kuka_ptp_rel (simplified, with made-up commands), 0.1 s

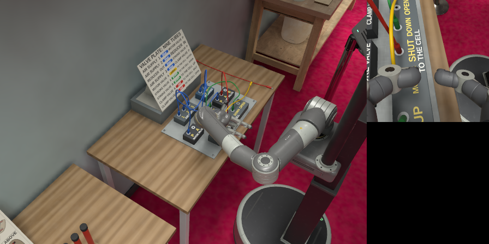R joints -86 94 -82 111 23 87 148, 466 44 981, -11 -75 -65, -99 14 0, 16, tips 0 -21 158, 30 125 157, 0 19 160, -30 125 157. Torso joints 859. Base. Camera -71 1207 2344, 39 -55 -74, -81 -59 0

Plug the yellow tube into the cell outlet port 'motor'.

PTP_REL {A1 -1.00, A2 -1.52, A3 -0.67, A4 1.96, A5 -0.09, A6 -0.15, A7 -1.10}
GRIP(16.1)
